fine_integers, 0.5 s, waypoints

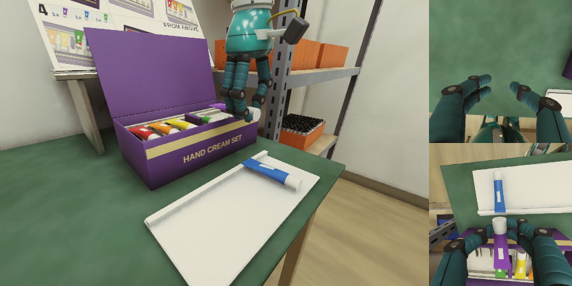R 452 -231 133, 3 -8 -100, -30 95 -9, 18, tips 0 -19 145, 12 16 147, -12 17 146. L 419 183 145, -1 0 -100, 32 -95 0, 31, tips 0 25 145, 12 -24 146, -12 -24 146. Base. Head -25 25. Camera 192 -39 214, 82 -38 -42, -42 -91 0
45207,-23095,13297,-4759,30883,-1348,1806,0,-1874,14476,1151,1622,14666,-1151,1662,14633,41865,18289,14462,31000,5094,-193,3145,0,2476,14509,1152,-2367,14642,-1151,-2392,14644,0,0,0,-4379,4382

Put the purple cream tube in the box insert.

56060,-28244,13219,-4566,30693,-1941,344,0,94,13609,1152,-60,14052,-1151,74,14050,41865,18293,14471,30997,5096,-196,3174,0,2487,14507,1152,-2389,14613,-1151,-2402,14638,5,-11,0,-4364,4382
